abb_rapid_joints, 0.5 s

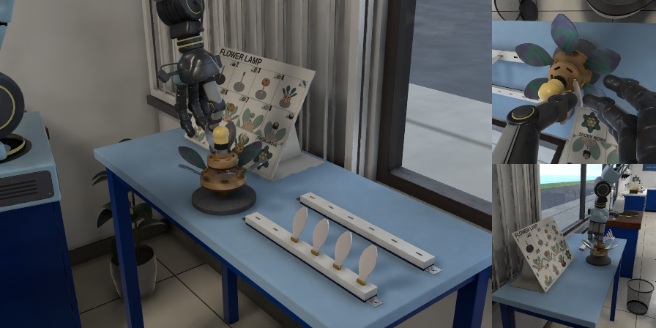R joints -19 13 -5 131 -26 35 -68, 538 42 184, 12 -25 -96, -21 94 -27, 6, tips 0 -7 172, 30 51 178, 0 23 175, -30 51 178. Torso joints 504. Base. Camera 133 -1178 640, 34 85 -40, 92 -38 -3
MoveAbsJ [-18.6,13.1,-5.2,131.5,-25.9,34.6,-68.3], vmax, fine, tool0;
g_MoveTo 6.4;
Set_thumb [0.0,-6.8,172.0];
Set_index [30.3,50.8,178.3];
Set_middle [0.0,22.9,174.7];
Set_ring [-30.3,50.5,178.1];
Set_torso [504.2];
Set_base [0.0,0.0,0.0];

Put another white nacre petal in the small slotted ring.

g_MoveTo 13.5;
Set_thumb [0.0,-4.4,171.3];
Set_index [30.3,51.1,178.6];
Set_middle [0.0,32.8,177.1];
Set_ring [-30.3,50.6,178.7];
Set_base [0.1,0.0,0.0];
